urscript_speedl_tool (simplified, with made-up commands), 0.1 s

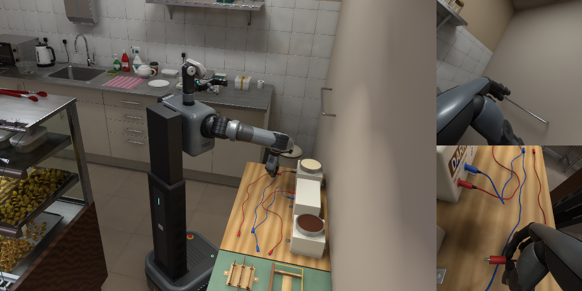R 394 1207 1781, 29 91 30, -61 42 -67, 0, tips 17 36 107, 24 53 109, 6 44 67, -13 41 60. L 45 811 2214, 85 23 -47, -52 42 -74, 96, tips 17 13 122, 29 -106 123, 6 -107 125, -18 -107 121. Base. Camera 1254, 2 49 87, 100 -3 0

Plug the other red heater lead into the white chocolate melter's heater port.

right: speedl(in_tool([0.038, -0.013, 0.012, 0.03, 0.03, 0.00]), a=5)
right: rq_move(255)
right: set_thumb([0.000, 0.000, 0.000])
right: set_index([0.000, 0.000, 0.000])
right: set_middle([0.000, 0.000, 0.000])
right: set_ring([0.000, 0.000, 0.000])
left: speedl(in_tool([0.000, 0.000, 0.000, 0.00, 0.00, 0.00]), a=5)
left: rq_move(0)
left: set_thumb([0.000, 0.000, 0.000])
left: set_index([0.000, 0.000, 0.000])
left: set_middle([0.000, 0.000, 0.000])
left: set_ring([0.000, 0.000, 0.000])
set_base([0.000, 0.000, 0.00])
